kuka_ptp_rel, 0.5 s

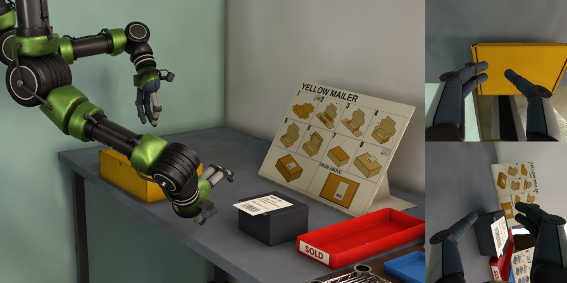R joints 62 -6 77 38 -81 -86, 406 -406 901, 90 37 -23, 31 -15 94, 65, tips 0 -42 145, 12 40 146, -12 41 147. L joints -10 11 85 40 -92 95, 529 67 963, 4 -1 -100, -13 -99 0, 28, tips 0 23 146, 12 -22 146, -12 -22 147. Torso joints 801. Base. Camera -445 -1479 1398, 59 76 -27, 79 -61 0

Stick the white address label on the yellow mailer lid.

R: PTP_REL {A1 6.78, A2 4.00, A3 -8.23, A4 4.27, A5 9.40, A6 -13.69}
R: GRIP(65.4)
L: PTP_REL {A1 0.00, A2 0.10, A3 -0.09, A4 -0.22, A5 0.26, A6 1.15}
L: GRIP(28.5)
